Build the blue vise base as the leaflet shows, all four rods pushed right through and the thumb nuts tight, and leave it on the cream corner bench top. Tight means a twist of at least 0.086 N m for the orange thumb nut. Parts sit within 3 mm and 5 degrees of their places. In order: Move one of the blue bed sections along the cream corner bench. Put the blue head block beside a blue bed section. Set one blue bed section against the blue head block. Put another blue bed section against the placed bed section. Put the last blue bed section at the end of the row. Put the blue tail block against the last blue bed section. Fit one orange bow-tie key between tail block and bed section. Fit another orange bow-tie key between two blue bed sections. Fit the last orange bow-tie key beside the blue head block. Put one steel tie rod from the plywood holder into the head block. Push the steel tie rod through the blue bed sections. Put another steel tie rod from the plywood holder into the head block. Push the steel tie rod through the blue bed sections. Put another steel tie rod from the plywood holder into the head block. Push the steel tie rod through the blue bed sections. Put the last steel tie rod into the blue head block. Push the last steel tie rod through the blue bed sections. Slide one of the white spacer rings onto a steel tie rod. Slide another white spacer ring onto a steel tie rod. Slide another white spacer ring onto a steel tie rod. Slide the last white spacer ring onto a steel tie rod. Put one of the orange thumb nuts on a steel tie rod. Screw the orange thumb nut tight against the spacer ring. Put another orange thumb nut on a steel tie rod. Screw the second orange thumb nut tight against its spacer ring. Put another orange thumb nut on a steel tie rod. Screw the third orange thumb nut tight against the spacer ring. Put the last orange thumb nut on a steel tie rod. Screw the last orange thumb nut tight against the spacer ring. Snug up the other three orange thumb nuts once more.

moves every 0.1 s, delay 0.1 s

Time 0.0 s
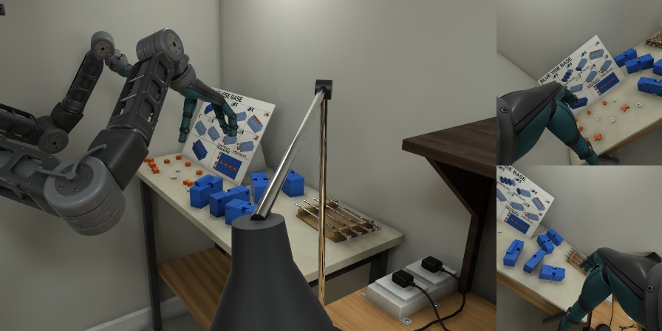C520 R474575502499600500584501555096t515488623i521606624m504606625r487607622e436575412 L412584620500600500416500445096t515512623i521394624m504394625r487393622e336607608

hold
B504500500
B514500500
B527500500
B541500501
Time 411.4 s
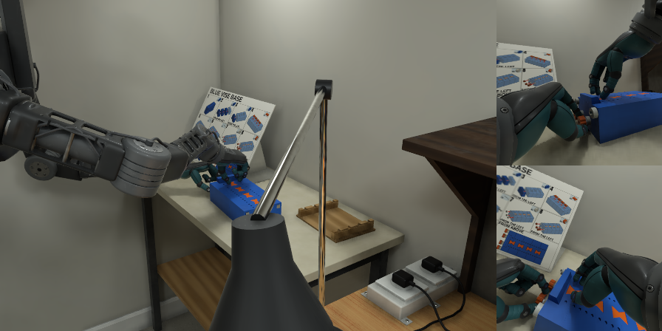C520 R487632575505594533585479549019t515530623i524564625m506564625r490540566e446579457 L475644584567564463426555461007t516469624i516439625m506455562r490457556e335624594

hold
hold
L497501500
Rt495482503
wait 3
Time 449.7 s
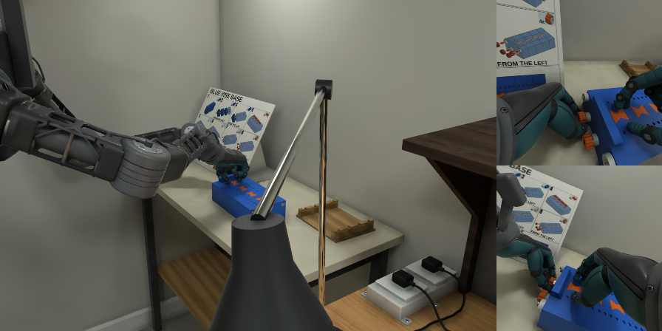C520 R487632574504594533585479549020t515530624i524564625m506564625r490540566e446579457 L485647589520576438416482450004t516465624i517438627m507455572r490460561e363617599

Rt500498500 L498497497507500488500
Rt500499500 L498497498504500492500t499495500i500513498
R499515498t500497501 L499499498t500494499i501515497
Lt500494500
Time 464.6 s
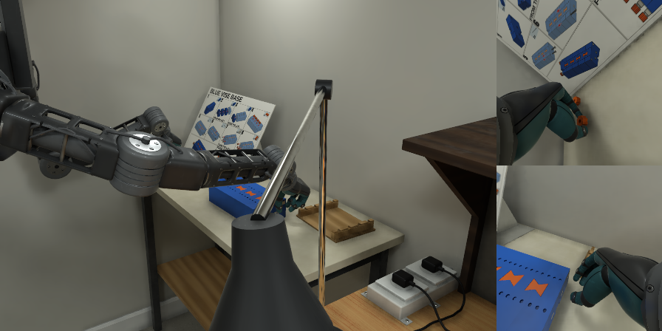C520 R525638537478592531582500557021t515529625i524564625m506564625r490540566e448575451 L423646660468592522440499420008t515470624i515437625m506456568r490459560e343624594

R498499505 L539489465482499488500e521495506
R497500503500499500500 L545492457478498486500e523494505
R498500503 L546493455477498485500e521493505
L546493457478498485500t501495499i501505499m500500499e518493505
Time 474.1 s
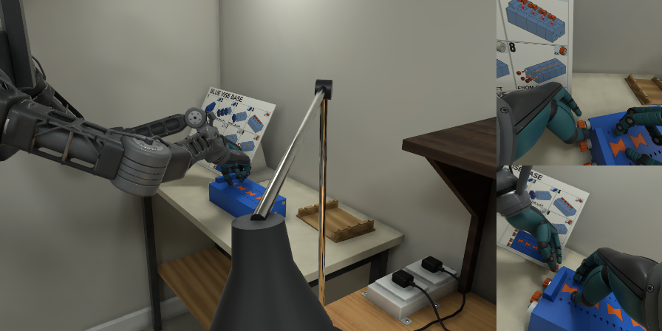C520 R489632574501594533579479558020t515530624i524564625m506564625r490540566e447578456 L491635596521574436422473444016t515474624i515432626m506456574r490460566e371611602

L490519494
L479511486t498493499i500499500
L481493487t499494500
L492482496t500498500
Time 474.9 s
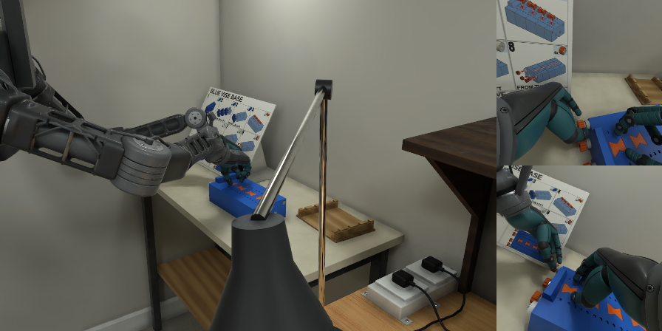C520 R489632574501594533579479558020t515529624i524564625m506564625r490540566e447578456 L491636596521574436422473444016t515474624i515431625m506456574r490460566e371612602

L491519495
L479511485t498493499
Rt494489502 L481494486t499493499e483508502
Rt494489502 L492482496t500498500
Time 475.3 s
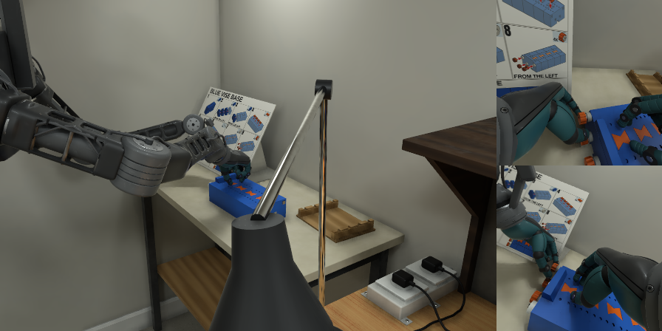C520 R488632574501594533579479558019t516531624i524564625m506564625r490540566e447578456 L486639592521574436422473443016t515474624i515430626m506456574r490460566e367614601

L506483506
L517493513t500501500i500506499
L514510511
L504521504i500501500
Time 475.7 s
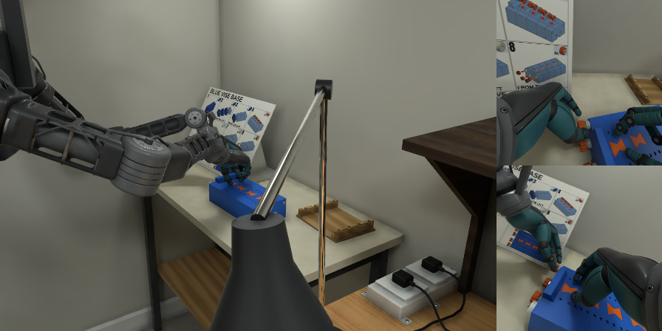C520 R489632574501594533579479558020t515530624i524564625m506564625r490540566e447578456 L490636596521574436422473444015t515474624i515432625m506456574r490460566e370611602

L491519494
L479510486t498493499
L481493487
L492482496t500499500
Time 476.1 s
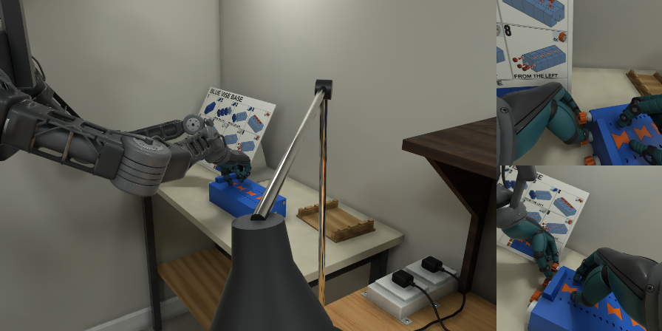C520 R489632574501594533579479558019t515530624i524564625m506564625r490540566e447578456 L486640593521574436422473443016t515475624i515432625m506456574r490460566e368613601

L507484505
L517494512
L514510511i500504499
L504520504i500501500
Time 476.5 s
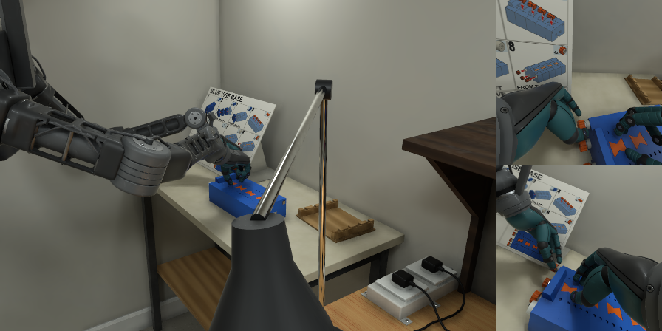C520 R489632574501594533579479558020t515530624i524564625m506564625r490540566e447578456 L490636596521574436422473444016t515475624i515431625m506456574r490460566e371611602

L491519495
Rt496491501 L479510485
Rt497492501 L481494486t499496500
L492482496
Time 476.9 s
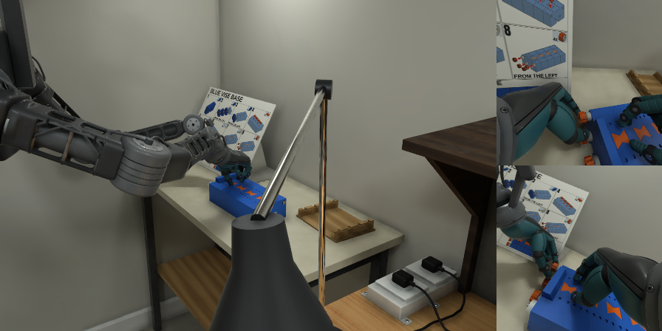C520 R489633574501594533579479558018t515531624i524564625m506564625r490540566e447578455 L486639592521574436422473443017t515475624i515429626m506456574r490460566e367614601

Rt497490502 L506483506
L517493513
L515509512i501506499
R497515499t497490502 L504521504i500501500
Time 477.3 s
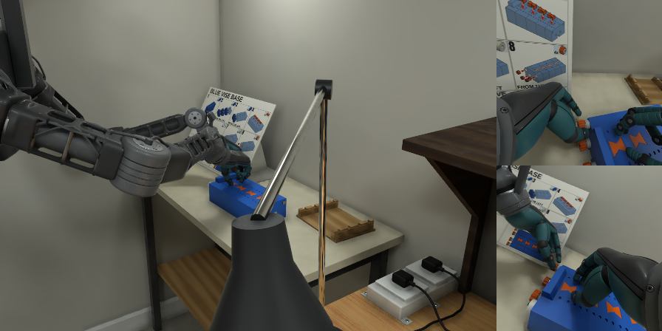C520 R489633574501594533579479558019t515530624i524564625m506564625r490540566e447578455 L491636596521574436422473444017t515476625i515432625m506456574r490460566e372610602

L490519495
Rt498491502 L479510486
L481493488t499496499
Rt497490502 L492482496
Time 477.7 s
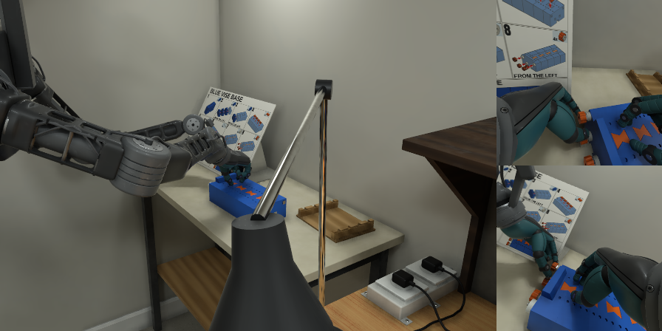C520 R489633574501594533579479558018t515531624i524564625m506564625r490540566e447578455 L486640593521574436422473443016t515475625i515432626m506456574r490460566e368613601

Rt497490502 L506483506t500500499
L517493512t500501500
Rt497489502 L515510511
L504521505
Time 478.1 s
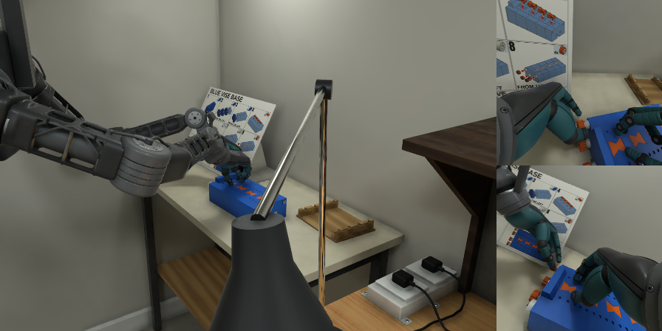C520 R489633574501594533579479558019t516531624i524564625m506564625r490540566e447578455 L491636596521574436422473444017t515476624i515431626m506456574r490460566e372611602

L491519496
L479510486t499493500
Rt496489502 L481492487t499494500
Rt496488502 L492482496t500498500
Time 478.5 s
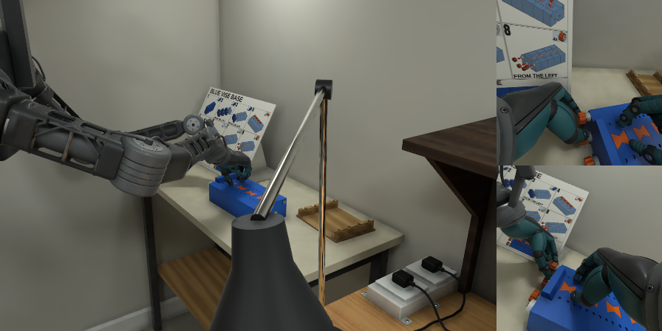C520 R489633574501594533579479558019t516531624i524564625m506564625r490540566e447578456 L486640593521574436422473443016t515475625i515431626m506456574r490460566e368613601

L503485504
Rt497489502 L508497505t500501500
L505508504
L501507502
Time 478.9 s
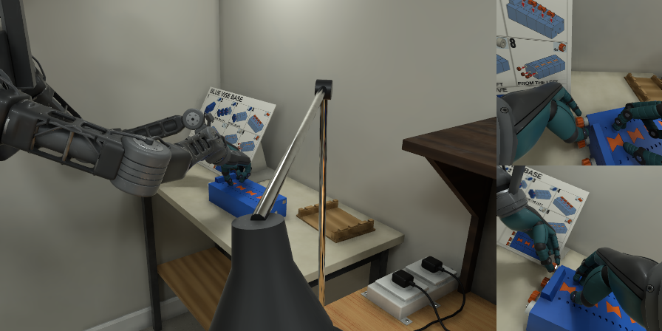C520 R489633574501594533579479558020t516530624i524564625m506564625r490540566e447578456 L488636594521574436422473443016t515474625i515431626m506456574r490460566e369613601

hold
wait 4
Rt496489501 L497502500
L496502500
hold
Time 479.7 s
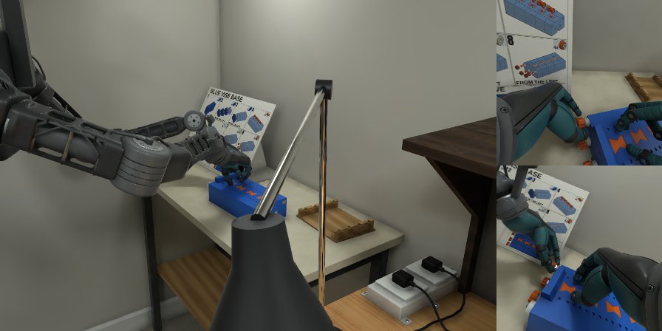C520 R489633574501595533579479558019t516530624i524564625m506564625r490540566e447578456 L488637594521574436422473443016t515475625i515431626m506456574r490460566e369612601

hold
hold
L503499504500499501500
L507498508499498501500
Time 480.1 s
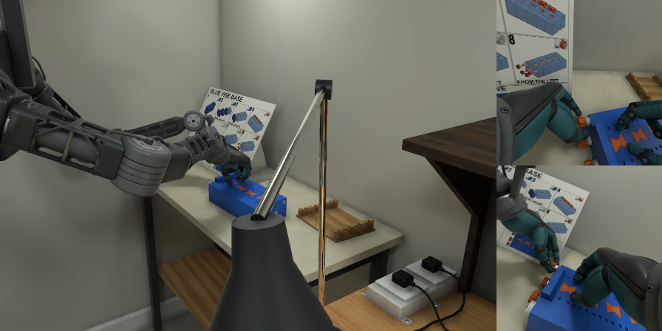C520 R489633574501595533579479558020t515530624i524564625m506564625r490540566e447578456 L488637595521574436422473443016t515475625i515431626m506456574r490460566e369613601

Rt496489502 L504507505
L496518498500499500500
R497515498 L485514490t500495499
L479501484t500493499
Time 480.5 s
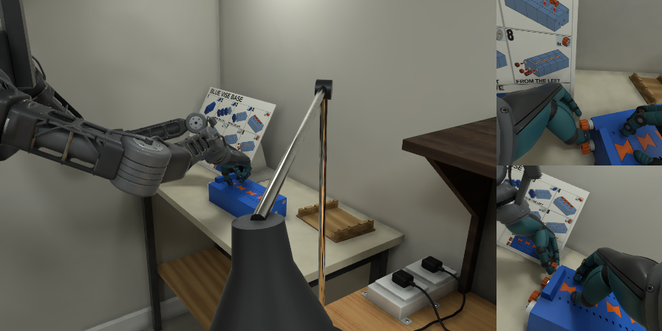C520 R489633574501595533579479558020t515530624i524564625m506564625r490540566e447578456 L489641596521574436424472442019t515478625i515432626m506456574r490460566e370612601

L486486491
L499481501t500499500
R499501500500500500500m500501500 L501504500t500501500
Li500505499
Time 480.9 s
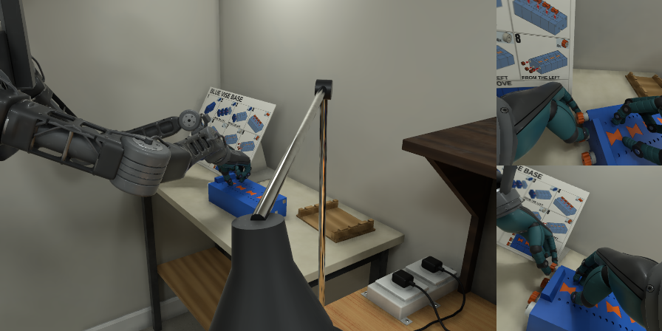C520 R489632574501595533579479558020t515529624i524564625m506564625r490540566e447578456 L486635593522574436424473442016t515474624i515429626m506456574r490460566e367614601

R497503499 Li500502500
Rt499494500
Rt500493500
Rt500495500
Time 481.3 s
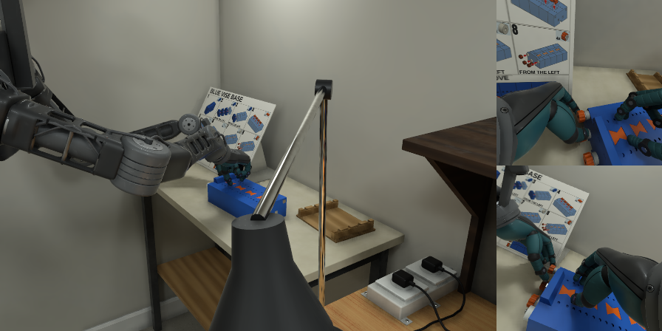C520 R489632574501594533579479558024t513526625i524564625m506565625r490540566e447578456 L485640593522574436424472442016t515475624i515432626m506456574r490460566e366615600

Rt501498500m500499500 Lt500499500
R499501499t502503500i499499500 L503498502499499501500i500501499
R499498500t502509498i499496499m500496499r500500498 L507495506498497502500
R500495500t503514497i499494499m500494498r500500497 L507495507494497507500
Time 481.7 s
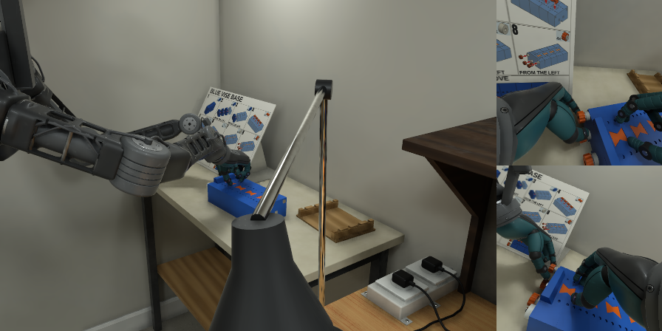C520 R488632574501595532579479558021t514528624i524564625m506564625r490540566e447578456 L486639593522573436424471441015t515474624i515433625m506456574r490460566e366614600

R501492500t501500500i500501500m500501500r500500499 L504499505489499514500
R501495500r500500502 L504500503486500517500
L503501501486500518500
R500500500 L501502500490500513500e520482507
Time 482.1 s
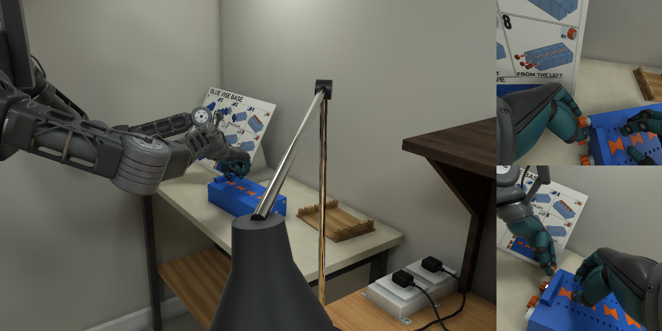C520 R488630574501595533579479558018t515531624i523563625m506564625r490540565e447577455 L487638594509565425434448447015t515474624i515433625m506456574r490460566e376609601

R500500500 L500501501496500506500
hold
hold
hold
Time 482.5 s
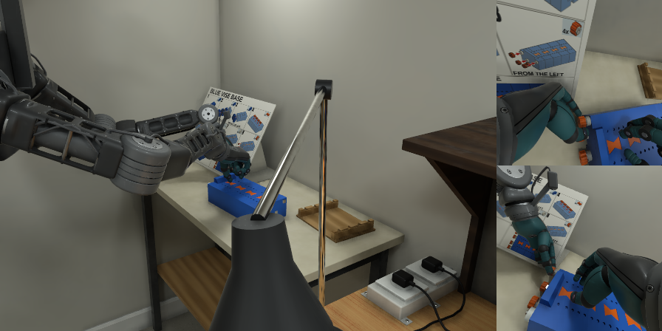C520 R488630574501595533579479558020t515529624i523564625m506564625r490540566e447577455 L487638594504561421439439450015t515474624i515433625m506456574r490460566e381604603

hold
hold
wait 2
L502499499
hold
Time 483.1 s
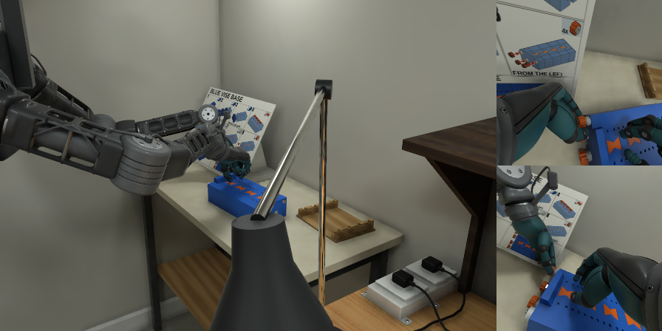C520 R488630574501595533579479558020t515529624i523564625m506564625r490540566e447577455 L487638594504561421439439450015t515474624i515433625m506456574r490460566e381604603

hold
hold
L500501501500501500500t500498500
L500501500t500495500i500503501
L500500500500501499500
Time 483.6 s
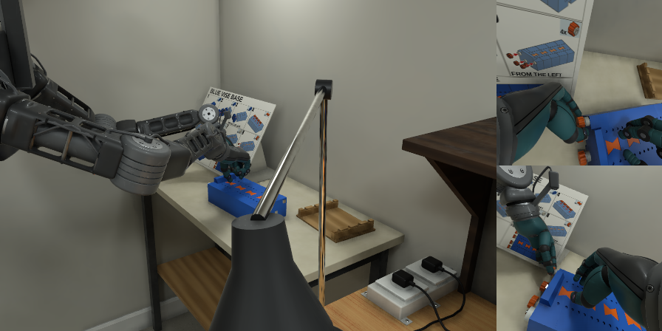C520 R488630574501595533579479558020t515529624i523564625m506564625r490540566e447577455 L488638594503561421438439450014t515474624i515433625m506456574r490460566e381604603

Lt500495500i500504500
Lt499501500i500507500
hold
Lt500495499i500504499
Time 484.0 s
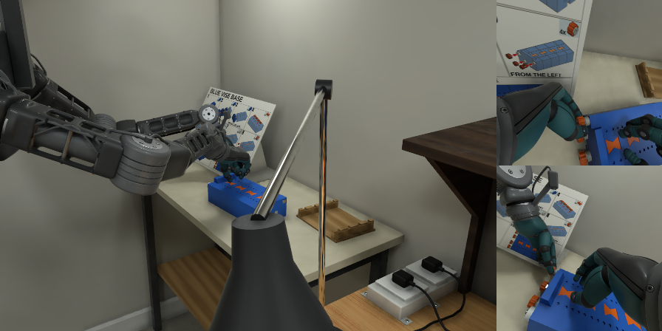C520 R488630574501595533579479558020t515529624i523564625m506564625r490540566e447577455 L487638594503561421437439451009t515470625i515437626m506456574r490460566e381604603

Lt501486496i501509496m500500498r500500498
L499500499501500499500t502479493i503516493m500500497r500500497
L499499499505500494500t502478493i503519493m500500497r500500497
L499499499509500488500t502480493m500500497r500500497
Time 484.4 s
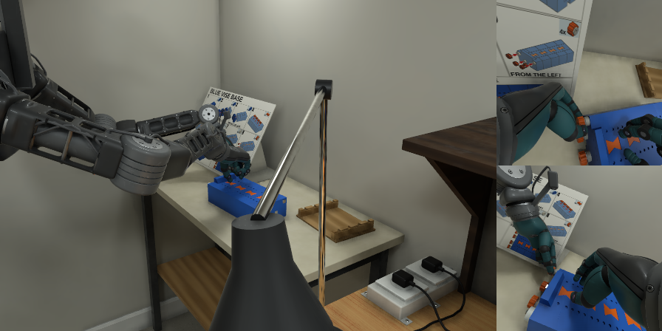C520 R488630574501595533579479558020t515529624i523564625m506564625r490540566e447577455 L487638594503561421437440451007t515469624i515438625m506456573r490460564e381604603

L498499498511500485500m500500497r500500497
L497499498512500485500m500500497r500500497
L498499497512500485500m500500497r500500497
L498500497512500485500
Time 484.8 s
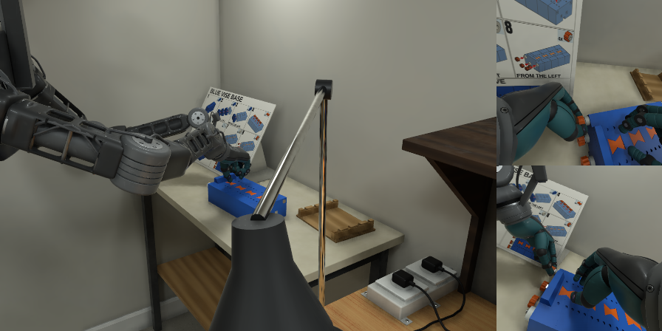C520 R488630574501595533579479558020t515529624i523564625m506564625r490540566e447577455 L487638594518572433426465442006t516468624i515438626m506456569r490460560e369612602

L498500497512500485500t501482494i504520492m500500497r500499498
L498500497512500485500
L498500497512500485500m500500497r500499498
L498500497512500485500
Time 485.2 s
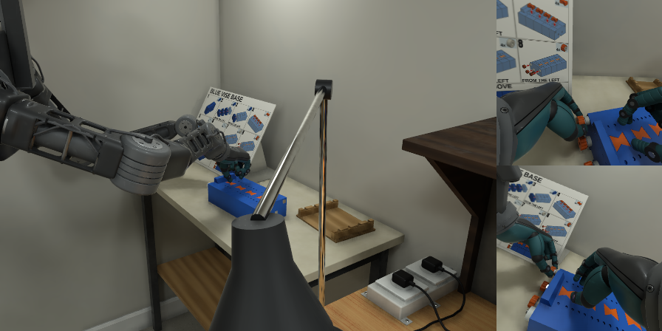C520 R488630574501595533579479558020t515529624i523564625m506564625r490540566e447577455 L487638594533576445422489438006t516468624i517438626m506456566r490459558e362616601

L498500497512500485500
L498500497511500486500m500499498r500498499
L499500497506500491500
L500500498502500496500
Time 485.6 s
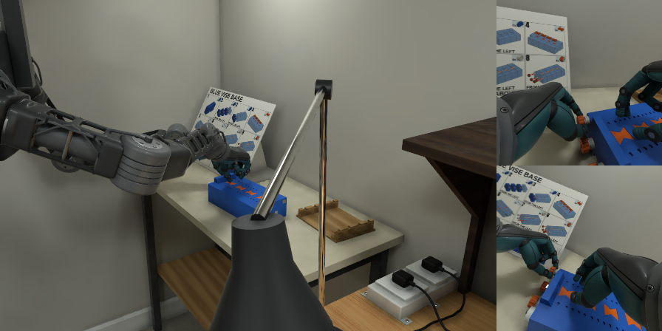C520 R488630574501595533579479558020t515529624i523564625m506564625r490540566e447577455 L486638593551576459423519439006t516468624i517438626m506455563r490457556e353620598

hold
hold
hold
hold
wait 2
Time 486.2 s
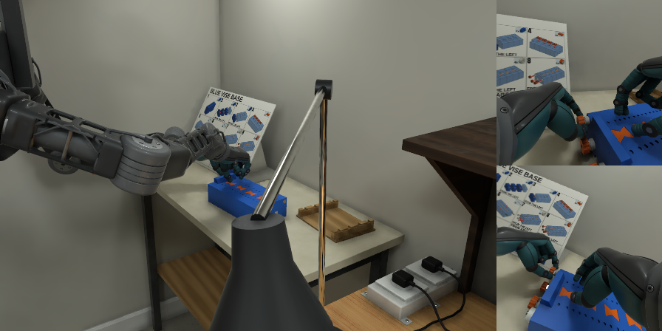C520 R488630574501595533579479558020t515529624i523564625m506564625r490540566e447577455 L486638593552575460423520439007t516468624i517438625m506455562r490457556e352621597

hold
L500500501
L499500502
L498500503
L498500503
L498500502
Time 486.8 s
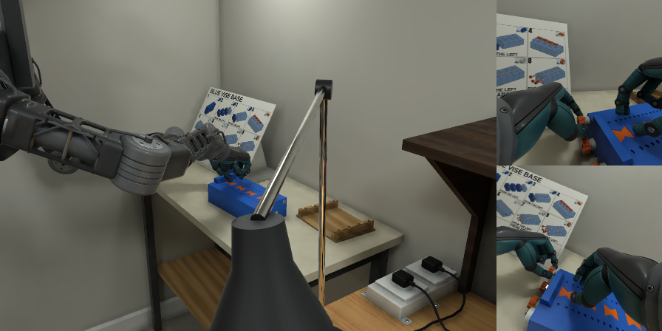C520 R488630574501595533579479558020t515529624i523564625m506564625r490540566e447577455 L486638594552575459423520439007t516468624i517438625m506455562r490457556e352621598

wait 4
Lt500490498i500510497
Lt499500500i500501500
Lt500502500i500498500
Lt500504500i501496500
Li500496500
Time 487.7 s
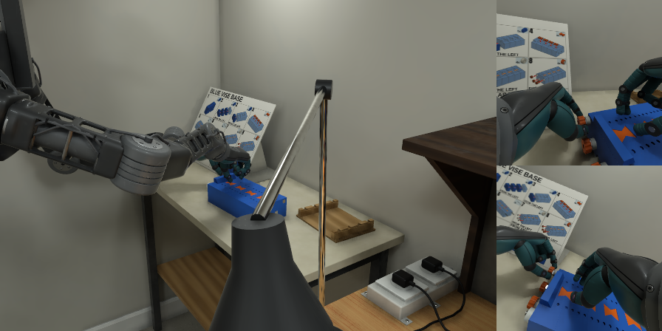C520 R488630574501595533579479558020t515529624i523564625m506564625r490540566e447577455 L486638594552575460423521439010t517470625i517437626m506455562r490457556e352621598

L500500500i500497500m500500501
Lt499502500i499498500m500501505r500502505
Lm500501506r500501505
L501500501495500506500i499500500m500500506r500501505
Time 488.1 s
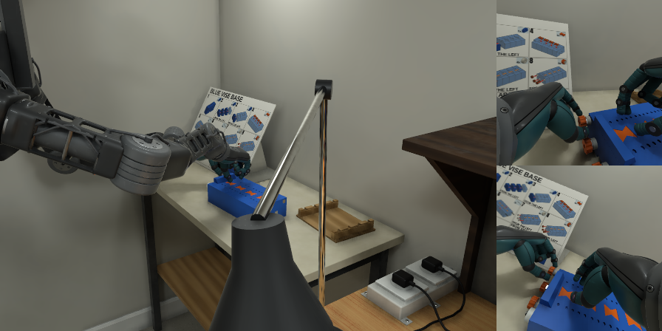C520 R488630574501595533579479558020t515529624i523564625m506564625r490540566e447577455 L486638594552575460423521439014t516473625i517433626m506455564r490457557e352621598

L503499502487500516500i499500500m500500506r500501505
L505498504482500523500m500500502r500501505
L505498504480500525500m500500502r500501504
L505497503484500520500m500500502
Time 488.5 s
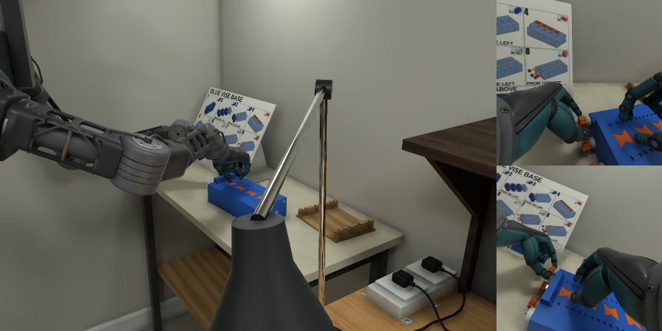C520 R488630574501595533579479558020t515529624i523564625m506564625r490540566e447577455 L486638595534576445422490438015t516474625i515432626m506456571r490459565e363615602

L507495505492500510500m500501503
L505500505m500500502
L500512501
L493515495
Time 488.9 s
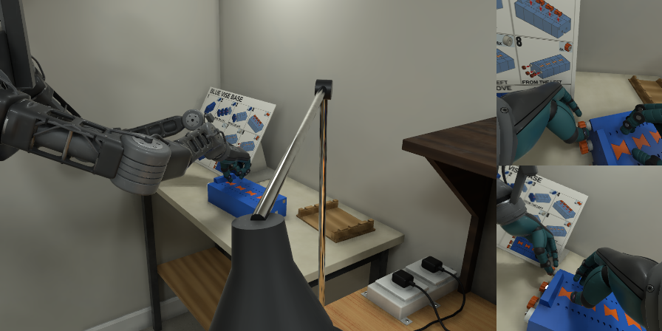C520 R488630574501595533579479558020t515529624i523564625m506564625r490540566e447577455 L488637596524573436425472440016t516475625i515432626m506457574r490460566e369612603

L487508490t498496499
L490494492
L498483498t500499500
L507483505
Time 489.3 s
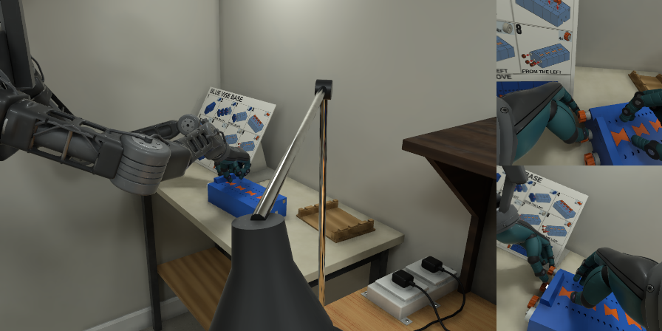C520 R488630574501595533579479558020t515529624i523564625m506564625r490540566e447577455 L484639593524574437425473440015t515474624i515432626m507456574r490460566e365615602

L513492510
L510508509
L502518502
L494517495
